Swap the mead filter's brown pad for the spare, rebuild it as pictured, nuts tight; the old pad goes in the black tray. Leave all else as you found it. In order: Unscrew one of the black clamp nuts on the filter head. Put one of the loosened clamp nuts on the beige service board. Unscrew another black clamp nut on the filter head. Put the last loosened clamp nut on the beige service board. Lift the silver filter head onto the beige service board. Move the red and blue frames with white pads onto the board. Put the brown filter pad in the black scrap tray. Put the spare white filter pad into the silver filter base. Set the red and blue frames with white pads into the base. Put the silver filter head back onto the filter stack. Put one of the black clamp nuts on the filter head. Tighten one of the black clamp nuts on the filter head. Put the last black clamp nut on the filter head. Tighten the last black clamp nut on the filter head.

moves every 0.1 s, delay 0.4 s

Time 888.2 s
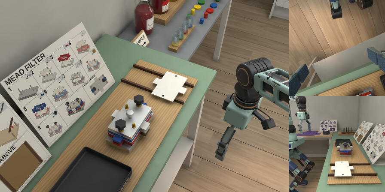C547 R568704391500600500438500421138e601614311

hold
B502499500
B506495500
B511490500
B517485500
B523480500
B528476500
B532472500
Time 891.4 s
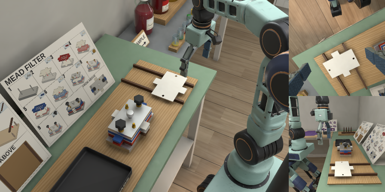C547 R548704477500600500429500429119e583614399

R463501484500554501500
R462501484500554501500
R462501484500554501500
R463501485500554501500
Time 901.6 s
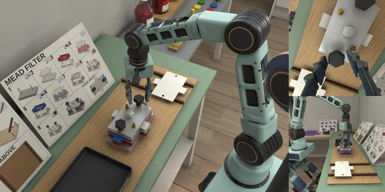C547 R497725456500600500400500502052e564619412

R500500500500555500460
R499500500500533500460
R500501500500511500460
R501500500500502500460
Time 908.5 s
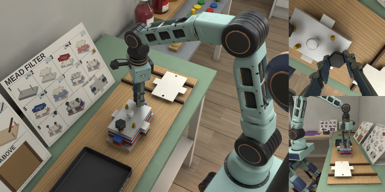C547 R497725456500600500468500595035e562619410

R500500501501442500500
R500500501501442500500
R500500501500441500500e506501507
R499500501500442501500
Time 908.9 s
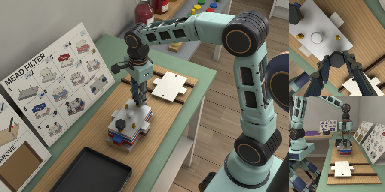C547 R497725456500600500427500568035e563619411

R499500501500442501500
R499500501500442501500
R499500501500441501500
R499500501500441501500
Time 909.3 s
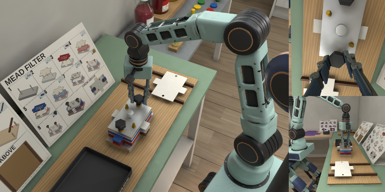C547 R497725456500600500401500486035e565619413

R499500501500441501500
R498500501500442501500
R498500501500441501500e506501509
R498500500500441501500
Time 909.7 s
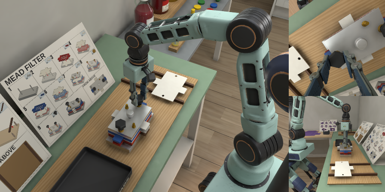C547 R497725456501600500449500414035e567620415

R498500500500441501500
R499500500500442500500
R499500500500442500500
R499500500500441500500e507503512
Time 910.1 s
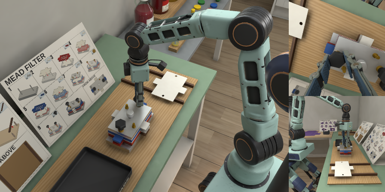C547 R497725456500600500535500406035e569620419

R499500500500442500500
R499500500500442500500
R500500500500441500500
R500500500500442500500
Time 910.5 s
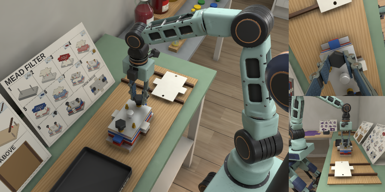C547 R497725456500600500595500469035e571621423

R500500500500447500517
R500500500500467500500
R500500500500488500500
hold
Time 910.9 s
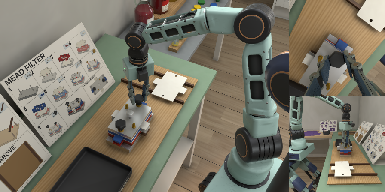C547 R497725456500600500583500555035e574623428

hold
hold
R501500500500524500500
R501500500500548500500
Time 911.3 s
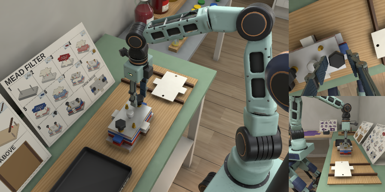C547 R497725456500600500555500584052e575624430

R500499499500555500500
R499500500500556500500
R500500500500556500500
R500500500500556500500
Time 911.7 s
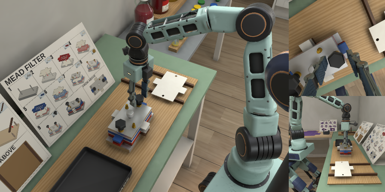C547 R497725456500600500581500559052e574623427

R500500500500555500500
R500499500500556500500e497499493
R500499500500557500500
R500500500500556500500
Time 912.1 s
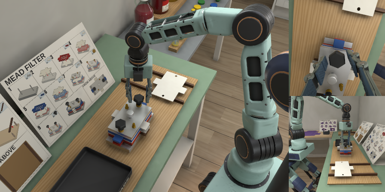C547 R497725456500600500597500478052e571621422

R500500500500556500500
R500500500500556500500
R500500500500555500500
R500500500500555500500
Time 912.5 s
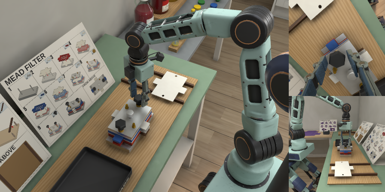C547 R497725456500600500547500412052e569620419

R500500500500557500500
R500500500500557500500
R500500500500556500500
R500499499500556501500
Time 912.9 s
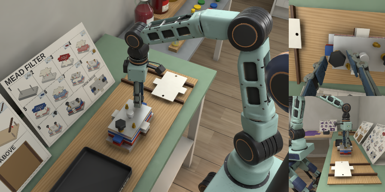C547 R497725456500600500464500407052e567620415

R500499500500555500500
R500500500500552500460
R500501500500532500460
R501500500500510500460
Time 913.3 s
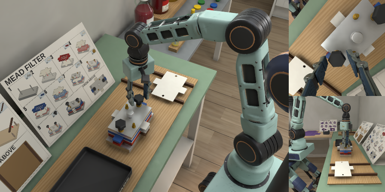C547 R497725456500600500406500467052e565619413

R501500500500502500460
R500500500500500500464
hold
R500500500500495500500
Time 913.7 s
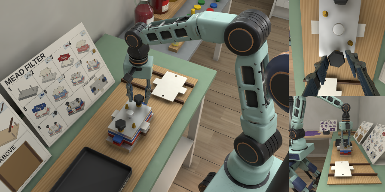C547 R497725456500600500401500517036e564619411

R500500500500476500500
R500500500500455500500e504500507
R500500500500446500500
R500500500500444500500
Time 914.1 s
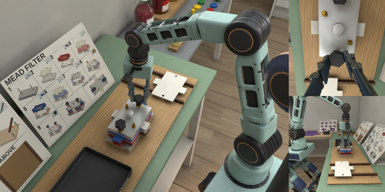C547 R497725456500600500401500514035e564619411

R501500500500444500500
R501500500500443500500
R501500500501444500500
R501500500500444500500
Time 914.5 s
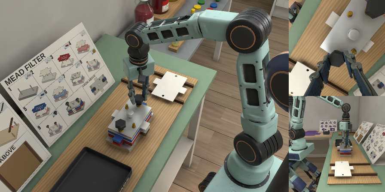C547 R497724456500600500418500443035e566619414

R501500500500444500500
R501500500501444500500
R501500500501445500500e506502509
R501500501501445500500
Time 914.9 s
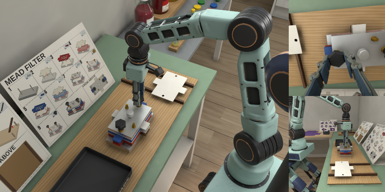C547 R497724456500600500491500400035e567620416

R501500501501443500500
R501500501501443500500
R501500501500444500500
R501500501500444500500
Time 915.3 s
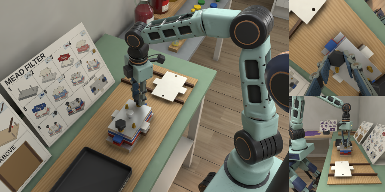C547 R497724456500600500569500428035e570620420

R501500501501444500500
R501500501500444500500
R501500501500443500500
R501500501500448500517e509506515
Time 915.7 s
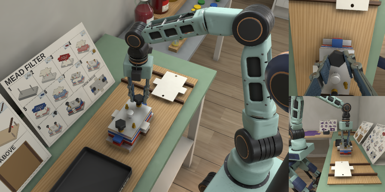C547 R497724456500600500600500505035e572621423

R500500501500467500500
hold
hold
R500500500
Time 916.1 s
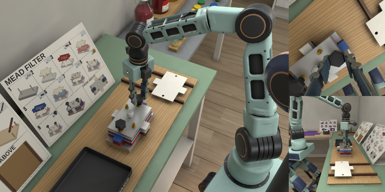C547 R497724456500600500563500578038e575623429

hold
hold
R500500500500525500500
R500500500500549500500
R499500499500558500500
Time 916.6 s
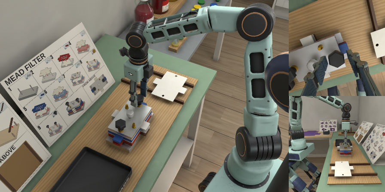C547 R497724456500600500555500584052e575624430

R500500500500558500500
R500500500500558501500
R500500500500558500500
R500500500500559500500
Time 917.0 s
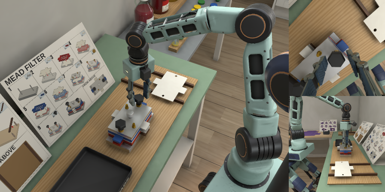C547 R497724456500600500592500538052e573622425

R499500500500559500500
R500499499500557500500
R500500500500558500500
R500500500500559500500
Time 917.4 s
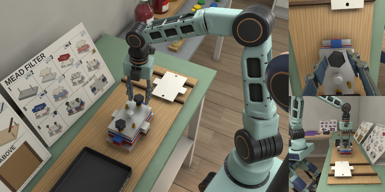C547 R497724456500600500587500451052e570620420

R500500500500558500500
R500500500500558500500
R500500500500557500500
R500500500500558500500
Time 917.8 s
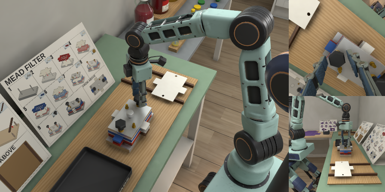C547 R497724456500600500518500402052e568620416

R500500500500559501500
R500500500500558501500e499500498
R500500500499559500500
R500500500499558500500
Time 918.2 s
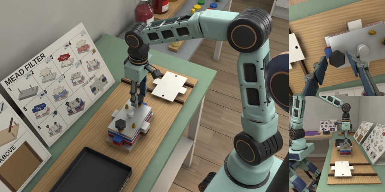C547 R497724456500600500434501425052e566619414

R499500499500557500500
R500500500500557500500
R500500500500559500500
R500500500500559500500
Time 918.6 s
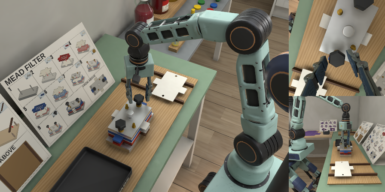C547 R497724456500600500400500505052e565619412

R500500500500554500460
R500500500500534501460
R500500500500511501460
R500500500500501500462
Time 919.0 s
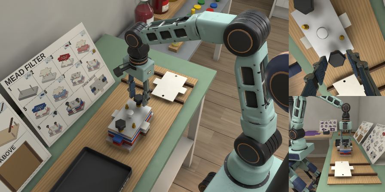C547 R497724456500600500441500581052e563619410

hold
hold
R500500500500496500500
R500500500500475500500
